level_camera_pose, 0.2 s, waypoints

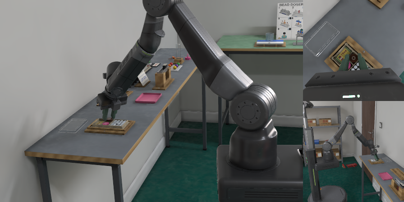R -204 581 1595, -25 88 41, 86 0 51, 27. Base. Camera 622, -2 31 95, 100 5 0
R449645649475588541586500551027 B500500500

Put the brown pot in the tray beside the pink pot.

R449646649475588541586500551026
